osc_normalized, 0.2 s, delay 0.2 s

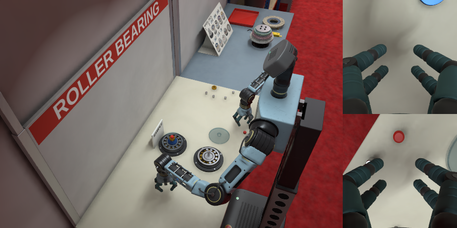R 219 -276 64, 1 0 -100, 76 66 1, 44, tips 19 -30 130, 19 29 131, -19 30 131, -19 -30 131. L 470 330 84, 0 0 -100, -87 -49 0, 37, tips 18 27 131, 19 -27 131, -19 -26 131, -19 26 131. Base. Camera 49 1047 1499, 31 -62 -72, -92 -40 -5

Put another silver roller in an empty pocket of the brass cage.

[-0.040, -0.067, -0.052, 0.003, 0.004, 0.029, 0.21, 0.000, 0.000, 0.000, 0.000, 0.000, 0.000, 0.000, 0.000, 0.000, 0.000, 0.000, 0.000, 0.000, 0.000, 0.000, 0.000, 0.000, 0.000, 0.34, 0.000, 0.000, 0.000, 0.000, 0.000, 0.000, 0.000, 0.000, 0.000, 0.000, 0.000, 0.000, 0.000, 0.000, 0.000]
